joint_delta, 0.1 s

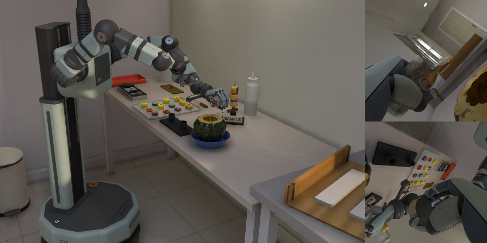R joints 135 13 9 80 -61 -45 -140, 544 -31 284, 53 72 -45, -84 39 -36, 34, tips 12 17 104, 18 62 106, 4 63 105, -10 53 101. L joints 103 20 31 79 -40 22 -67, 684 34 160, 62 -45 -64, -50 40 -77, 0, tips 14 -29 101, 15 -47 101, 4 -35 102, -10 -41 100. Torso joints 596. Base. Camera 964 -1591 747, -25 89 -37, 96 28 1

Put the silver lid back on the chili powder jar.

R500500500500500500500485t500522494i500486497m501491498r500498500 L471514524485475488549500t504468484i502513495m500506497r500501499 B500500500
